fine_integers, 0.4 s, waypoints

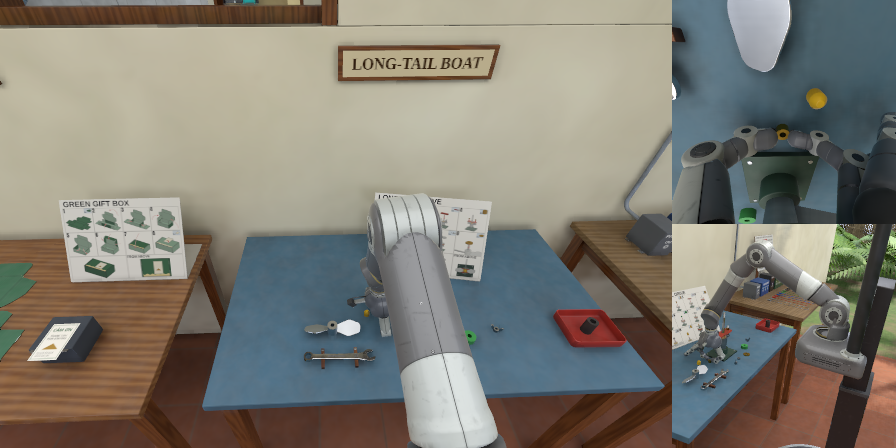R 648 -22 11, 7 -15 -99, 100 2 7, 11, tips 0 -20 157, 30 123 159, 0 15 159, -30 122 159. Base. Camera 26 154 927, 78 -2 -63, -3 -100 0
64783,-2187,1103,20908,21264,-864,1127,0,-1980,15727,3034,12271,15877,0,1477,15908,-3035,12217,15885,0,0,0

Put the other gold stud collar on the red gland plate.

64790,-2174,3272,20908,21266,-864,0,0,-1578,15637,3034,10966,16887,0,930,15828,-3034,10983,16864,9,0,1
